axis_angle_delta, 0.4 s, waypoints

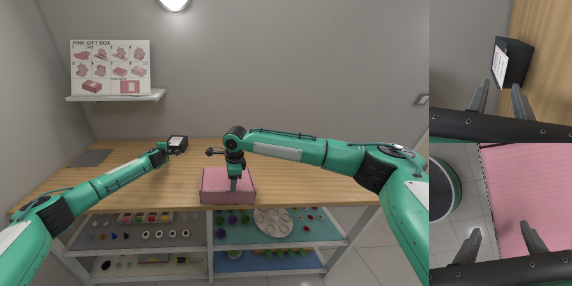R 629 -39 121, 5 0 -100, 100 8 5, 64. L 919 314 100, 96 1 -26, -27 2 -96, 36. Base. Head 3 30. Camera 147 6 584, 86 5 -50, 5 -100 0

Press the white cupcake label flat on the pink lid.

right position: 6.8 -1.6 4.5; rotation: -0.04 0.99 -0.13 2.1; gripper: 3.3
left position: 2.8 -0.1 -1.6
base: 0.0 0.0 0.0
